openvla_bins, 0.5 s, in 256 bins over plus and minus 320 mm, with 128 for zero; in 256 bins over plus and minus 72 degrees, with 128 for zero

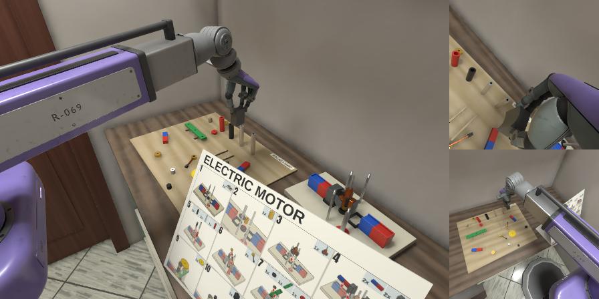R 44 -128 817, -4 87 49, 75 -30 59, 30, tips 15 22 122, 24 67 123, 6 67 123, -8 29 65, -16 31 57. Base. Camera 584, -3 -82 -57

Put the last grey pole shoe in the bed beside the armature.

169 149 96 128 135 133 43 128 128 128 128 128 128 128 128 128 128 128 128 128 128 128 128 128 128
